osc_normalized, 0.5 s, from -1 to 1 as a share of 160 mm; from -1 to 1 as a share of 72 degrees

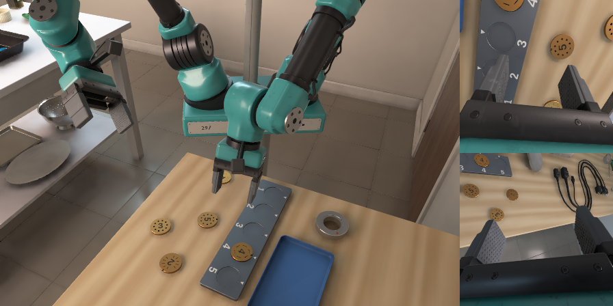R 563 -346 249, 77 41 -49, 64 -48 60, 94. L 595 -101 83, 32 -18 -93, -38 -92 4, 68. Camera 1143 -145 637, -77 5 -63, 6 100 0

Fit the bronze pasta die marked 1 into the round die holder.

[0.000, 0.000, 0.000, 0.000, 0.000, 0.000, -1.00, -0.438, -0.053, 0.031, 0.219, -0.112, -0.701, -0.44]
